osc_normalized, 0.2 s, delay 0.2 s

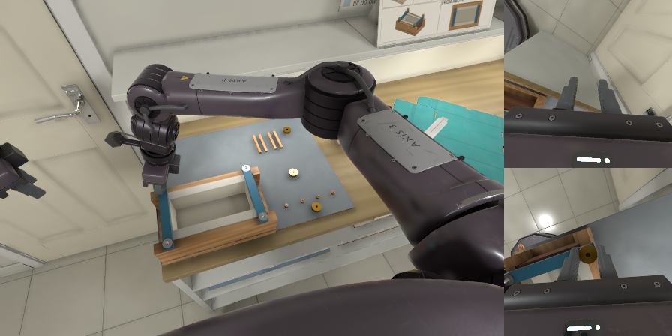R 512 114 125, 6 25 -97, 97 -25 0, 26. L 528 361 200, 17 0 -99, 85 51 14, 32. Base. Head -16 54. Camera 128 -17 655, 56 -16 -81, -28 -96 0

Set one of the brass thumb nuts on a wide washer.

[0.000, 0.000, 0.000, 0.000, 0.000, 0.000, 0.30, 0.000, 0.000, 0.000, 0.000, 0.000, 0.000, 0.43, 0.000, 0.000, 0.000, 0.000, 0.000]
